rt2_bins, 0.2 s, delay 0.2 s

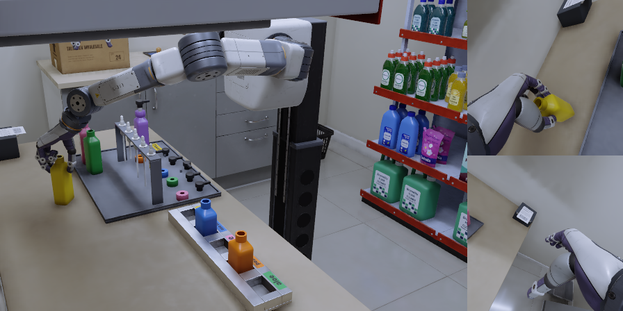R 492 -434 325, 0 0 -100, 100 0 0, 96, tips 15 -12 123, 21 106 124, 4 106 125, -13 107 122, -28 104 102. L 699 95 103, 0 0 -100, -82 57 0, 37, tips 15 -19 125, 24 -71 126, 6 -71 126, -10 -40 66, -22 -39 60. Base. Camera 792 1346 640, -40 -83 -39, -90 43 1

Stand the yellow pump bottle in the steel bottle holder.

0 128 128 128 128 128 128 0 128 128 128 128 128 128 128 128 128 128 128 128 128 128 128 128 128 128 128 128 128 205 129 116 126 127 129 127 128 131 127 128 128 127 129 128 126 128 128 128
